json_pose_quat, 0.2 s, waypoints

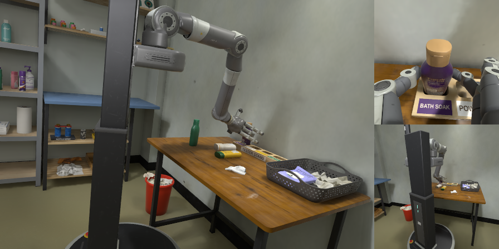R 701 338 854, 85 29 -45, 33 -95 0, 57, tips 0 -42 175, 30 102 174, 0 38 177, -30 95 176. Base. Camera -46 -1096 1162, 23 95 -19, 97 -21 13
{"arm": {"position": [0.701, 0.338, 0.854], "rotation": [0.086, -0.839, -0.141, -0.519], "gripper": 0.057, "thumb": [0.000, -0.042, 0.175], "index": [0.030, 0.102, 0.174], "middle": [0.000, 0.038, 0.177], "ring": [-0.030, 0.095, 0.176]}, "base": [0.000, 0.000, 0.000]}

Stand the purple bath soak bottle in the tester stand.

{"arm": {"position": [0.701, 0.338, 0.853], "rotation": [0.085, -0.839, -0.142, -0.519], "gripper": 0.042, "thumb": [0.000, -0.030, 0.173], "index": [0.030, 0.106, 0.172], "middle": [0.000, 0.021, 0.174]}}
